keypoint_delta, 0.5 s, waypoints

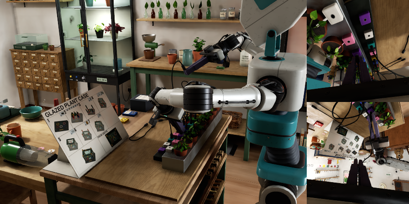R 144 359 1419, -83 43 -37, 35 -13 -93, 4. L 106 600 1327, 38 77 51, -80 0 60, 11. Base. Camera 721, -1 33 94, 100 3 0

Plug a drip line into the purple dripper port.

R499500500502500497499501505 L500516501508500493490500506 B500500500
